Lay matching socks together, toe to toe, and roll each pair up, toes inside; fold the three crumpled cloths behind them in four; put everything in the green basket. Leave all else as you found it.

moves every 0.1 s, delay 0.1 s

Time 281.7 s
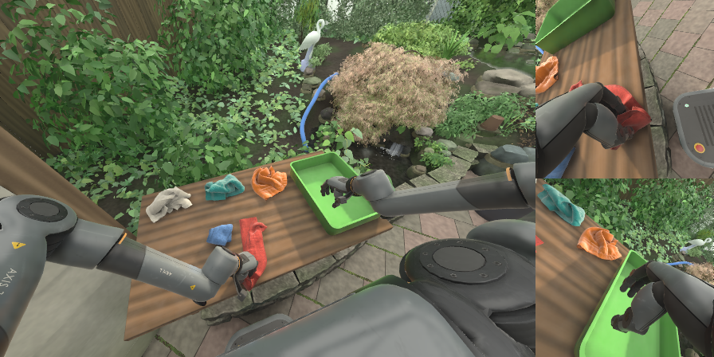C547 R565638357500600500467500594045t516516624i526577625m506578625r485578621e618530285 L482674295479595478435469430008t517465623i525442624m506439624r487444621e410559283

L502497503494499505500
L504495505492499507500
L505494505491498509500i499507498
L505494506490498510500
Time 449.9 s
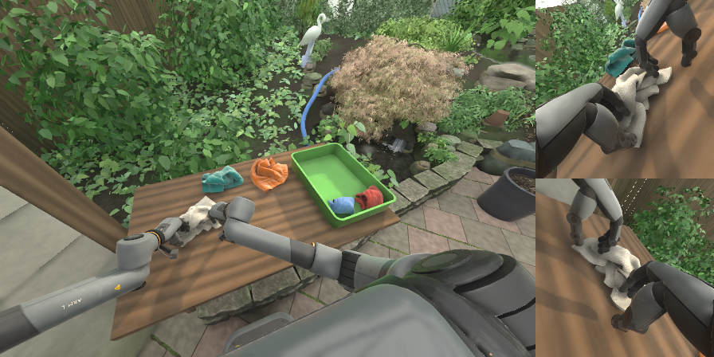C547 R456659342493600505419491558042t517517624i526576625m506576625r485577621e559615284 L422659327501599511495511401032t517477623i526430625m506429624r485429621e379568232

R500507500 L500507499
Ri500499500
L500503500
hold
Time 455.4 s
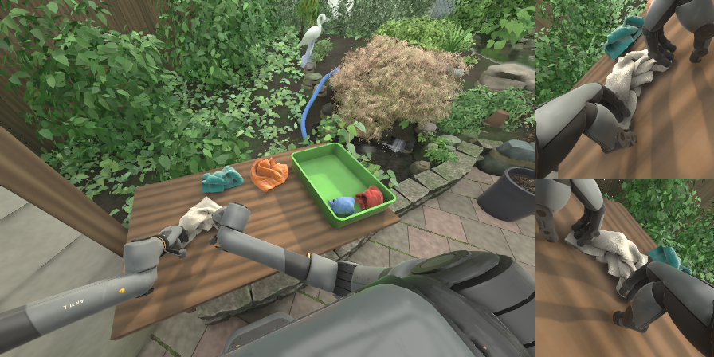C547 R460661337502600498434503575030t517523623i526570624m506570624r485570621e555617278 L424661319500600497513497401029t517476624i526431624m506431624r485430621e379566235

R512502498i500500501 L500502494499501499500i500499500
R515502498 L500503492m500499500
R518502497i500499500 L500503491499502500500
R519502497i500498500 L501502491
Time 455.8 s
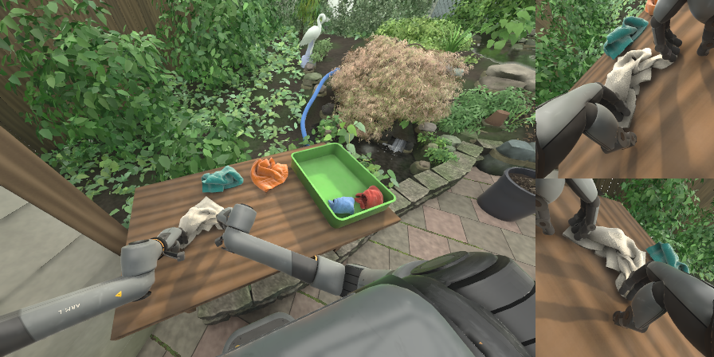C547 R466661336501600498434502575031t517523623i526571625m506570624r485570621e559618276 L424661317501600497511497401031t517476624i526429625m506429625r485430621e378565233

R519502497 L501502491m500501500
R519502498e517498497 L500502491499501500500
R519502498i500498499 L500502492
R519502498 L501503493i500501500m500501500
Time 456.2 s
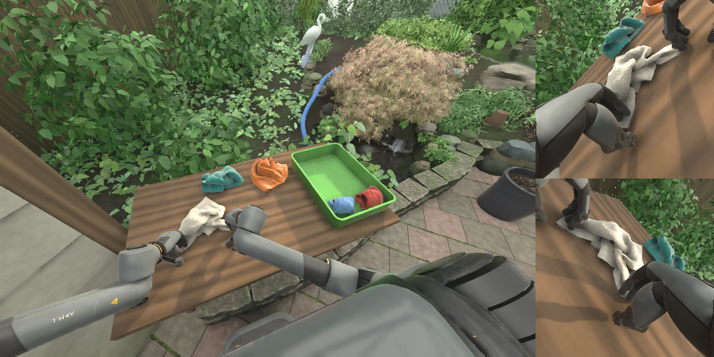C547 R473661335501600498434502575030t517523623i526570625m506570624r485570621e566618274 L424661313501600497509497400031t517477624i526429625m506429625r485430621e378565231

R518502498m500500501 L502502494
R518502499 L503502494m500501500
R518502500 L504503495
R519502500 L505502495i500501500m500501500
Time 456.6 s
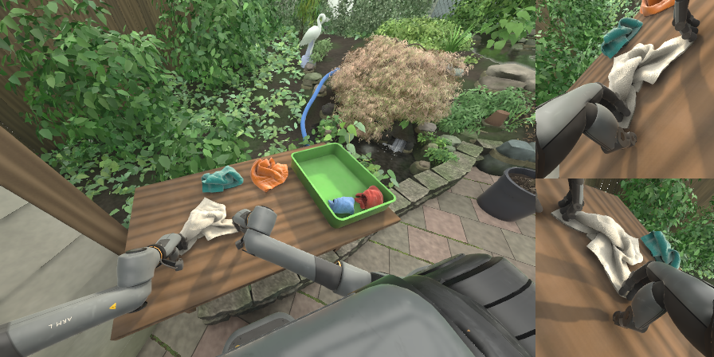C547 R481661334502600498434502575030t517523623i526569624m506570625r485570621e572617271 L425661311501600497509497401031t517477624i526430625m506430625r485430621e378565230

R519502500 L506502496
R519502501 L506502497
R517502500i500501500 L506502497
R516502500 L506502497
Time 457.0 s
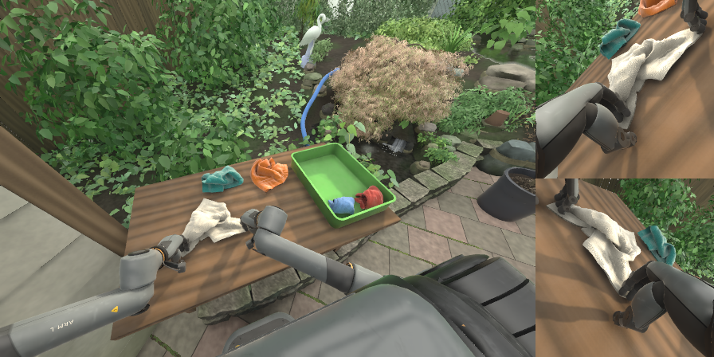C547 R488661334502600498434502575030t517523623i526569624m506570625r485570621e578615269 L427661310501600497509496401030t517477624i526430625m506431624r485430621e378565229

R514502500 L505502498
R511502501m500500499 L504502498i500500501
R506502501 L503502498m500499500
R503502500
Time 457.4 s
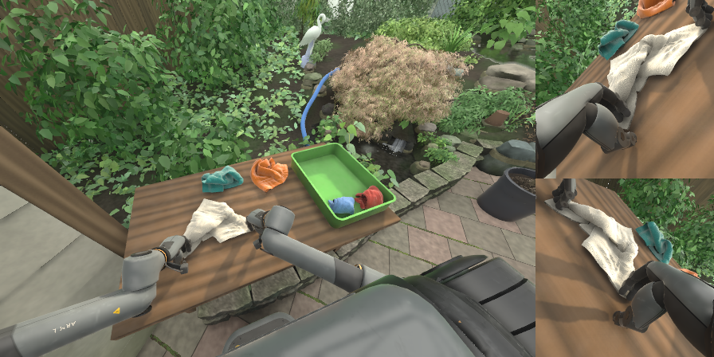C547 R493661334502600498434503575030t517523623i526570624m506570624r485570621e583614267 L429661310501600496509496401030t517477624i526431625m506431624r485430621e378566229

hold
Ri500499501
Rm500500501 Li500499500m500499501
R504502502 L499503499
R507502503 L498503498i500499499
R511502503 L496502498
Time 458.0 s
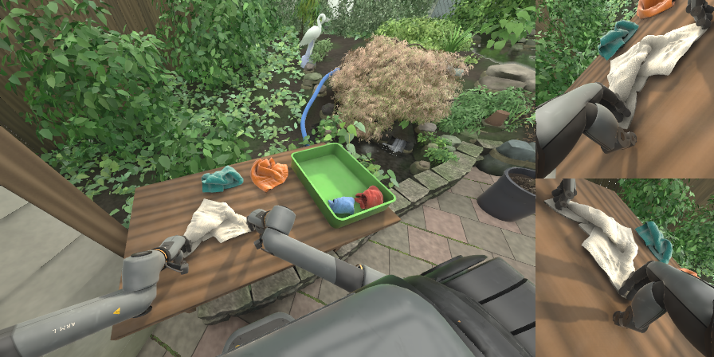C547 R494661335501600498434502575030t517523623i526570625m506570625r485570621e583614267 L429661310501600497509497400030t517477624i526431625m506430625r485430621e378566229

R512502504 L494502497
R513502505i500499499 L493502497
R515502505 L492502497500500500500
R515502505 L492503497
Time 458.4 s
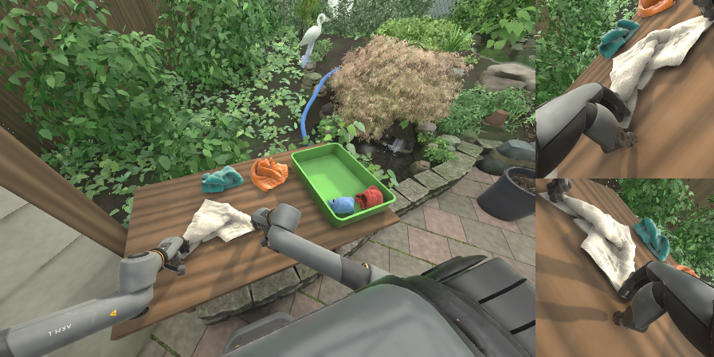C547 R498661336502600498434503575030t517523623i526570625m506570625r485570621e586612267 L427661309501600496509496400030t517477624i526430624m506430625r485430621e378565228

R515502505 L492502497m500499500
R515502505 L492502497
R515502506 L492502497
R514502505 L492502497
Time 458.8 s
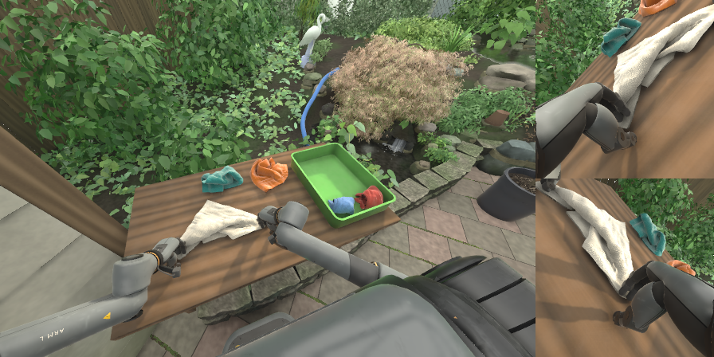C547 R504661338502600498434503575030t517523623i526569624m506570625r485570621e590610266 L424661308501600497509497400030t517477624i526430624m506430625r485430621e377564226

R513502504i500501500 L493502497
R511502504 L494502498i500500501
R509502503 L495502498
Rm500500499 L496502499
